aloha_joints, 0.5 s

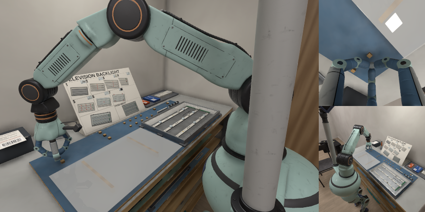R joints -34 51 73 -5 50 -67, 502 345 44, 1 0 -100, -24 97 0, 11, tips 0 -14 132, 12 7 132, -11 6 132. Torso joints 287. Base. Camera -83 498 440, 58 -73 -37, -78 -62 1
[-0.585, 0.890, 1.268, -0.092, 0.874, -1.173, 0.08, 0.000, -0.014, 0.132, 0.012, 0.007, 0.132, -0.011, 0.006, 0.132, 0.287, 0.000, 0.000, 0.000]

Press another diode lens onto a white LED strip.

[-0.473, 0.661, 1.727, -0.104, 0.642, -1.185, 0.00, 0.000, -0.009, 0.129, 0.005, 0.002, 0.127, -0.003, 0.002, 0.127, 0.287, 0.000, 0.000, 0.000]
